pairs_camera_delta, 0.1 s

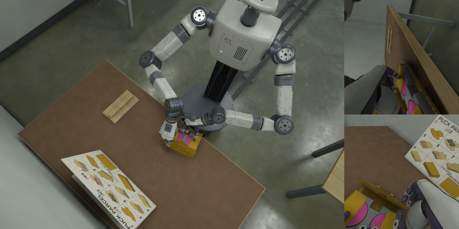R 4 125 1325, 13 37 92, -41 87 -29, 9, tips 17 28 106, 18 61 104, 6 43 74, -10 40 66, -22 39 60. L 71 110 1393, -39 83 40, 87 48 -13, 65, tips 16 9 122, 15 -99 126, 6 -44 74, -10 -40 66, -22 -39 60. Base. Camera 1360, 7 -38 -92

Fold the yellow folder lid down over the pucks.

R: position x=-1 y=+6 z=+9 rotation rx=-1.3 ry=-0.5 rz=+0.5 grip=-5 thumb thumb_x=+0 thumb_y=+5 thumb_z=+0 index index_x=-1 index_y=-1 index_z=+4 middle middle_x=+0 middle_y=+0 middle_z=+0 ring ring_x=+0 ring_y=+0 ring_z=+0 little little_x=+0 little_y=+0 little_z=+0 | L: position x=+1 y=+6 z=+7 rotation rx=+0.2 ry=+1.2 rz=-0.4 grip=-2 thumb thumb_x=+3 thumb_y=-1 thumb_z=+0 index index_x=+5 index_y=+4 index_z=+1 middle middle_x=+0 middle_y=+0 middle_z=+0 ring ring_x=+0 ring_y=+0 ring_z=+0 little little_x=+0 little_y=+0 little_z=+0 | base forward=+0 left=+0 turn_left=+0.0
